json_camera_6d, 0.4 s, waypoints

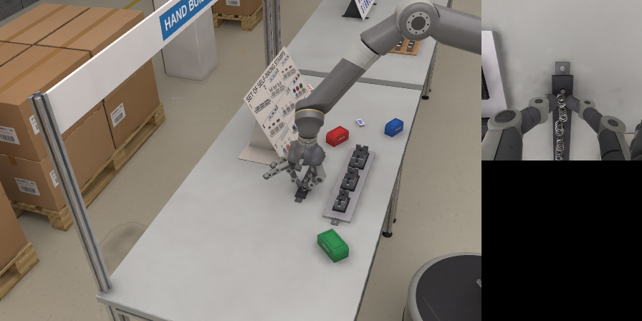R 211 75 1745, 2 78 63, -90 -26 34, 11, tips 0 -19 176, 30 124 158, 0 15 178, -30 124 157. Base. Camera 2028, -7 -79 -60
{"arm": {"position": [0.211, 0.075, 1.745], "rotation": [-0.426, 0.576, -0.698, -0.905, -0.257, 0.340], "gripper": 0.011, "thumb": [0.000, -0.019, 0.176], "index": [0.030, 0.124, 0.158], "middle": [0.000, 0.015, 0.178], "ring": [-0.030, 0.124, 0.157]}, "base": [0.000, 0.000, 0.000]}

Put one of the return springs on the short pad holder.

{"arm": {"position": [0.211, 0.074, 1.744], "rotation": [-0.426, 0.576, -0.697, -0.904, -0.257, 0.340], "gripper": 0.000, "thumb": [0.000, -0.015, 0.174], "index": [0.030, 0.111, 0.168], "middle": [0.000, 0.008, 0.175], "ring": [-0.030, 0.112, 0.167]}, "base": [0.000, 0.000, 0.000]}
